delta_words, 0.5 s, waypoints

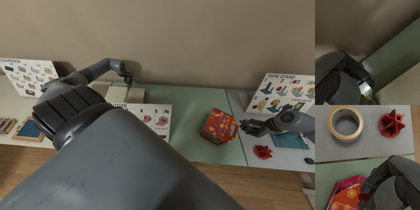R 506 593 212, -48 69 54, 46 72 -52, 12, tips 17 33 123, 25 61 125, 6 61 125, -13 40 67. L -230 668 567, -3 93 -38, -7 -38 -92, 23, tips 17 -26 123, 25 -65 125, 6 -65 124, -13 -40 66. Base. Head 40 60. Camera 741, 0 87 50, 100 0 0

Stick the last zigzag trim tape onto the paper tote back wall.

R right 0 open 1t500500500i500500500m500500500r500500501 L right 1 up 3 away 7 tipaway 0 close 16t500492500i499508500m500508500r500500500 B500500500 E500500
